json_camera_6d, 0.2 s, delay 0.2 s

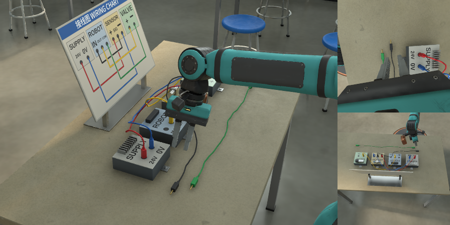R 32 84 1170, -20 92 32, -96 -25 14, 22. Camera 835, 1 -84 -54
{"arm": {"position": [0.032, 0.084, 1.170], "rotation": [-0.215, 0.282, -0.935, -0.956, -0.255, 0.143], "gripper": 0.022}}

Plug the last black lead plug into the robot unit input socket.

{"arm": {"position": [0.028, 0.141, 1.193], "rotation": [-0.351, 0.107, -0.930, -0.920, -0.225, 0.321], "gripper": 0.022}}
